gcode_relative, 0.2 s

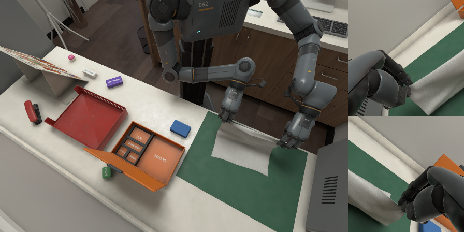R 479 -31 128, 23 -16 -96, 73 -63 28, 0, tips 16 49 120, 24 54 125, 6 56 125, -13 48 121. L 629 144 125, 22 -20 -96, -71 64 -29, 0, tips 17 -47 120, 24 -58 125, 6 -55 124, -13 -50 121. Base. Camera 747 -298 800, -45 5 -89, 22 97 -5

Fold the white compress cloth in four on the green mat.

T1 G91 G1 X-10.5 Y9.3 Z-15.1 A1.1 B1.4 C0.1 S0.0
T2 G91 G1 X-10.5 Y9.5 Z-16.0 A1.0 B1.1 C0.4 S0.0
